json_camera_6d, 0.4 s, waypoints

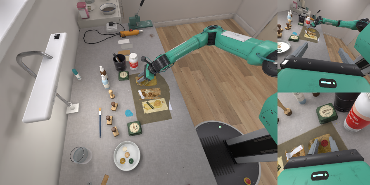R 6 -98 863, -62 36 70, 8 -85 51, 37. L 180 311 391, 7 -75 66, 97 -10 -22, 110. Camera 706, -3 -52 -85
{"right": {"position": [0.006, -0.098, 0.863], "rotation": [-0.780, -0.375, -0.501, 0.082, -0.855, 0.513], "gripper": 0.037}, "left": {"position": [0.180, 0.311, 0.391], "rotation": [-0.234, -0.654, -0.719, 0.970, -0.105, -0.220], "gripper": 0.110}}

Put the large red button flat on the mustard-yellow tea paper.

{"right": {"position": [0.007, -0.104, 0.851], "rotation": [-0.780, -0.375, -0.501, 0.082, -0.855, 0.513], "gripper": 0.037}, "left": {"position": [0.180, 0.311, 0.391], "rotation": [-0.233, -0.654, -0.720, 0.970, -0.104, -0.219], "gripper": 0.110}}
